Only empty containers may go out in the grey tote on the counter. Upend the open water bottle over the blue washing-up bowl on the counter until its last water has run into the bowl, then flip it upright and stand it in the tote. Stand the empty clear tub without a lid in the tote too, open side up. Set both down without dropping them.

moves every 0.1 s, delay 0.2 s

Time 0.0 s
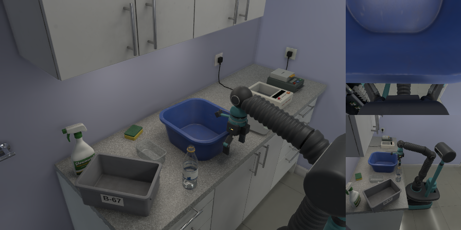C532 R561675466500600500572500569096e623646397

hold
R500497500
R500490500e500491500
R500482500e500482500
R500476500e500477500
R500474500e499478501
R500476500e499479501
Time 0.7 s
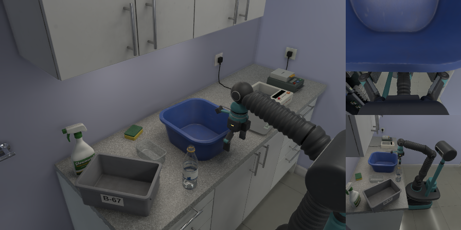C532 R561668466500600500572500569096e623640398

R500480500e500479500
R500485500e501479499
Re501486498
hold
hold
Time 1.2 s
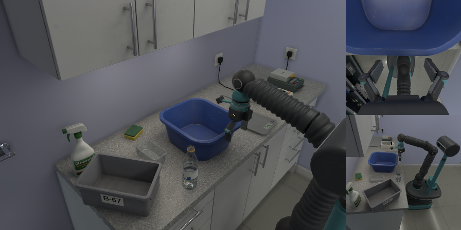C532 R561659466500600500572500569096e623631398

hold
hold
R499498496502500501500
R497497490505500502500
R494494480509500504500
R490493473512499506500
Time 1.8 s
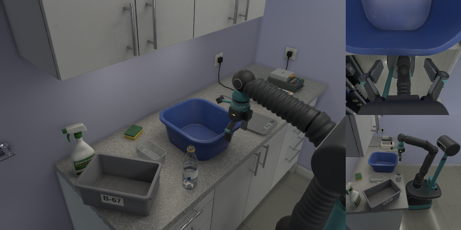C532 R561659466500600501572500569096e623630397

R486492468515498508500
R483493467516497510500
R481492466515496513500
R480493468515496514500
R478494469514495515500
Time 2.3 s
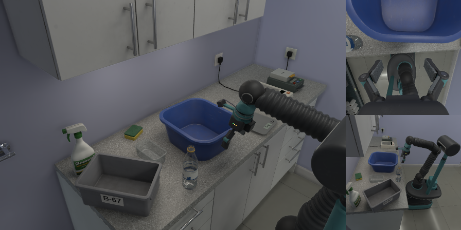C532 R555656451488596524571491570096e641633393

R476494469513494517500
R476494468512492519500
R474494467512491521500
R473494466512491522500
R475495469510491520500
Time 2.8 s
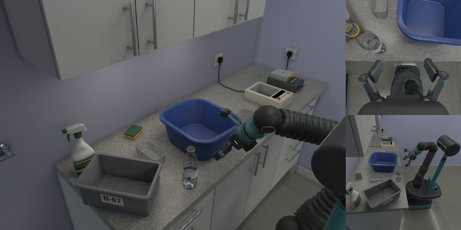C532 R543652435459579545567492574096e658638409

R480495474508492517500
R486497481505494513500
R491498488503496508500
R496499495501498504500
R498500498
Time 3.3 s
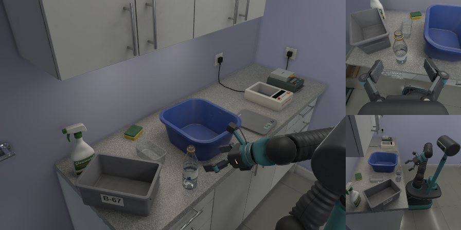C532 R531649419430552549557499582096e658641429

hold
hold
hold
R497503502
R494508505
R487516509
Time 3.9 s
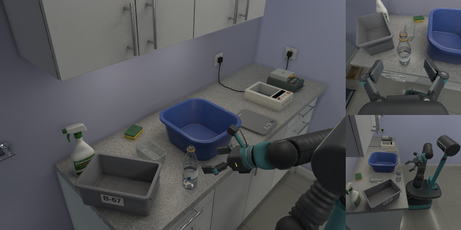C532 R530649419428550548556500583096e658641430

R481521513
R476526516
R474526518
R476522516
R480516513
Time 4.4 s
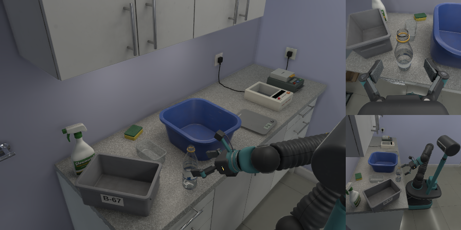C532 R521660425428550548556500583096e657639421

R486511509
R491507506
R496503503
hold
hold
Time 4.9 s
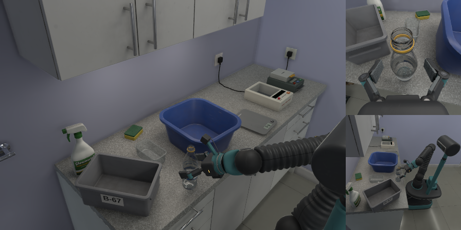C532 R513667431428550548556500583096e650636413

R500500500500500500460
R500500500500500500460
R500500500500500500460
R500500500500500500460
R500500500500500500465
hold
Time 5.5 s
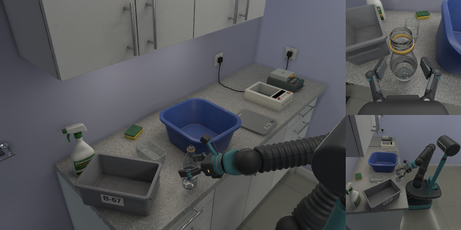C532 R513667431428550548556500583073e651636413

hold
hold
hold
hold
R500499500
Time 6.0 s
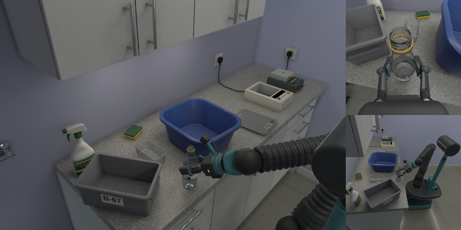C532 R513667431428550548556500583051e650635413

R500498500500500500495
R500495500
R500491500
R500488500
R500488500
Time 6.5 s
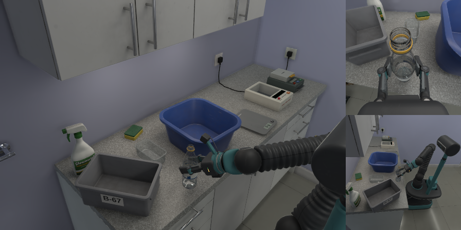C532 R513664431428550548556500583050e650636413

R500488500
R500490500
R500493500
hold
hold
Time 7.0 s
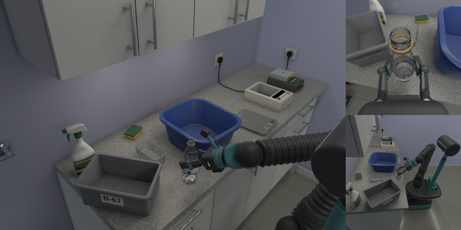C532 R513659431428551548556500583049e650635413

hold
R501496502501501501500
R502491504
R503484507501503500500
R504479510501505499500
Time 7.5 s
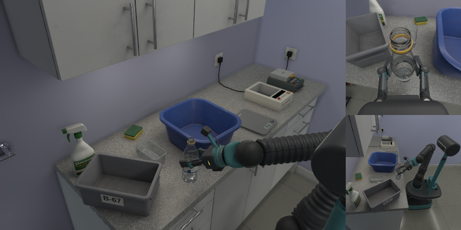C532 R513658431428550549556500583049e650635413

R505473512500506500500
R506470514500507501500
R507470516498509502500
R507471518496511503500
R507472518492512506500
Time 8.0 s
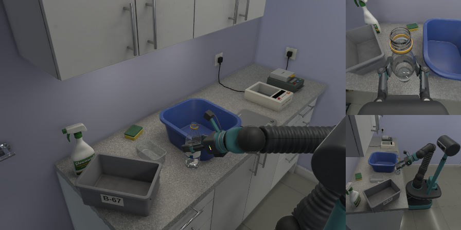C532 R516645437433550556564500577049e649635412

R507474519489514509500
R509477522487515511500
R509481524487516511500
R510485526487517512500
R510489529487519512500
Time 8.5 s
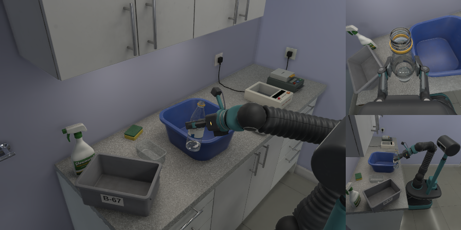C532 R520631449441552562580526554049e645633407

R511493532488520513500
R511499533489520513500
R511503534490521513500
R511507535490521513500
R509511533490521513500
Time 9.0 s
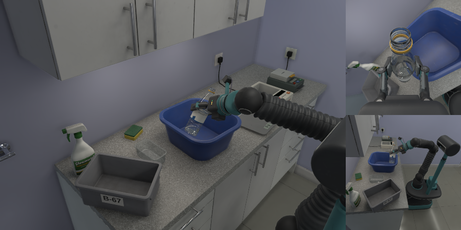C532 R526628464451554569584551519049e641633402

R508513530491519513500
R506513525493516511500
R505511519495513509500
R502508512496509506500
R501505507498506504500
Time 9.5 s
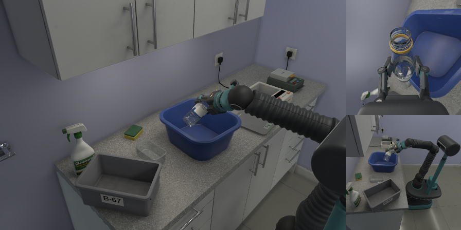C532 R530634481464556575569570481049e635631399

R501502503
hold
R500500500
hold
R500500500499500500500
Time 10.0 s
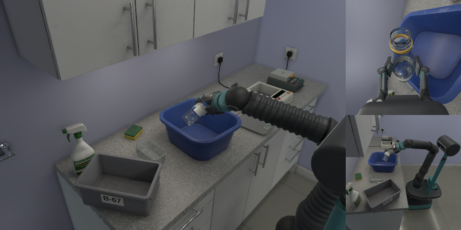C532 R530636482466556576565572476049e634631399

R500502503498502502500
R501505507498505504500
R501512512496509506500
R501517516494512509500
R498523518493515511500
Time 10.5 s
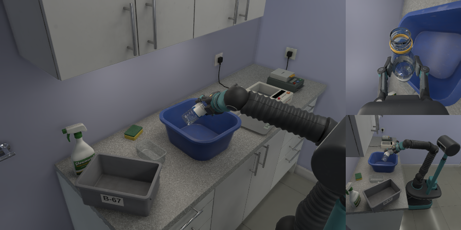C532 R531638485468557576559574469049e632631399

R497526518492516512500
R495529516491516512500
R494529513491515513500
R493530511491514513500
R493529509490513514500
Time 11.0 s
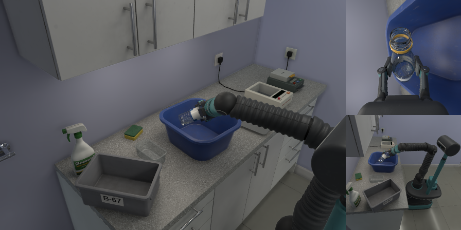C532 R529652494476562575530578445049e625629402

R494526507489512514500
R495524505489510513500
R496520503490507513500
R497517502490505512500
R499514501490504511500
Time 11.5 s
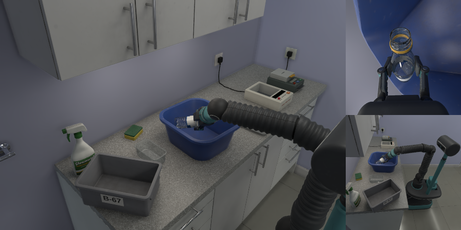C532 R526665498476569568501570429049e620629404

R499512501491503510500
R500508499492501510500
R500507499492500509500
R500504499493500509500
R499503499494500508500
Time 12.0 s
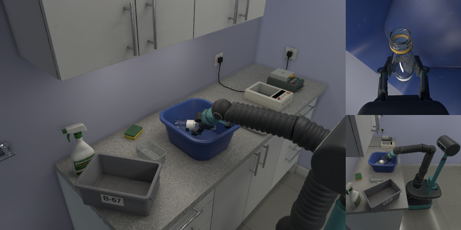C532 R525672498465574558484556419049e620629403

R499501499494499507500
R499501500495499507500
R499499500495499507500
R499498499495499507500
R498497499496499507500
